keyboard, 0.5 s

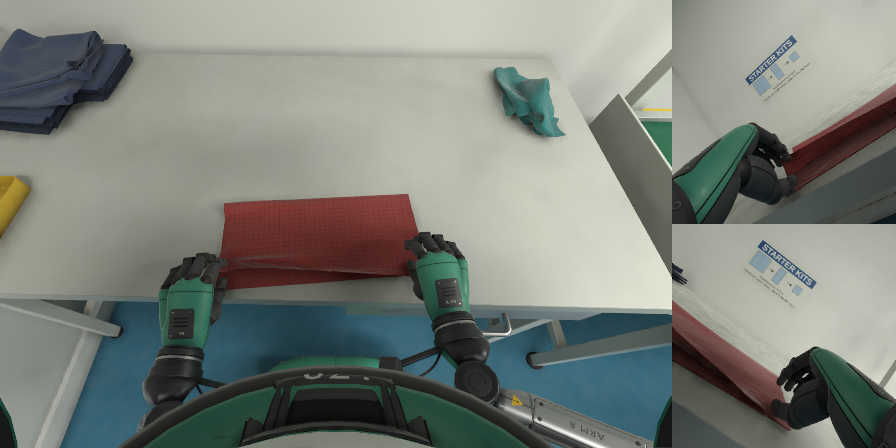R 136 498 220, -8 72 69, -6 -69 72, 19, tips 15 30 124, 21 65 125, 4 64 126, -13 65 122, -27 67 109. L -200 498 186, -1 68 74, 2 74 -68, 19, tips 16 -30 124, 21 -64 125, 4 -65 125, -13 -65 122, -28 -67 110. Base. Head 0 54. Camera 1303, 0 87 50, 100 0 0

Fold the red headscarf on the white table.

R> z12 thumb 0 -1 0 L> a1 r12 s3 i1 z19 thumb -1 1 0
